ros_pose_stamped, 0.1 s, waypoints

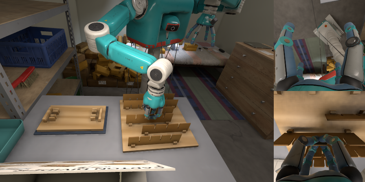R 437 -488 63, -1 0 -100, 98 19 0, 2, tips 0 -8 122, 8 0 123, 0 7 122, -8 0 122. L 348 -67 299, 0 0 -100, 0 -100 0, 126, tips 0 73 123, 73 0 123, 0 -73 123, -73 0 123. Base. Camera 684 -837 486, -57 58 -58, 66 74 9
right_pose: {position: {x: 0.4373, y: -0.4880, z: 0.0628}, orientation: {x: -0.636, y: -0.772, z: 0.000, w: 0.003}}
right_gripper: {position: 0.0019}
right_thumb: {thumb_x: 0.0000, thumb_y: -0.0078, thumb_z: 0.1222}
right_index: {index_x: 0.0078, index_y: 0.0000, index_z: 0.1225}
right_middle: {middle_x: 0.0000, middle_y: 0.0075, middle_z: 0.1224}
right_ring: {ring_x: -0.0075, ring_y: 0.0000, ring_z: 0.1224}
left_pose: {position: {x: 0.3484, y: -0.0666, z: 0.2989}, orientation: {x: -1.000, y: 0.000, z: 0.001, w: 0.000}}
left_gripper: {position: 0.1261}
left_thumb: {thumb_x: 0.0000, thumb_y: 0.0727, thumb_z: 0.1231}
left_index: {index_x: 0.0728, index_y: 0.0000, index_z: 0.1231}
left_middle: {middle_x: 0.0000, middle_y: -0.0728, middle_z: 0.1231}
left_ring: {ring_x: -0.0728, ring_y: 0.0000, ring_z: 0.1231}
base: {forward: 0.0000, left: 0.0000, turn_left: 0.000}

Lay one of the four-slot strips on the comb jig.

right_pose: {position: {x: 0.4319, y: -0.4957, z: 0.1148}, orientation: {x: -0.636, y: -0.772, z: 0.001, w: 0.003}}
right_gripper: {position: 0.0000}
right_thumb: {thumb_x: 0.0000, thumb_y: 0.0054, thumb_z: 0.1137}
right_index: {index_x: -0.0138, index_y: 0.0000, index_z: 0.1076}
right_middle: {middle_x: 0.0000, middle_y: -0.0128, middle_z: 0.1078}
right_ring: {ring_x: 0.0128, ring_y: 0.0000, ring_z: 0.1078}
left_pose: {position: {x: 0.3487, y: -0.0664, z: 0.2989}, orientation: {x: -1.000, y: 0.000, z: 0.001, w: 0.000}}
base: {forward: -0.0009, left: 0.0000, turn_left: -0.001}
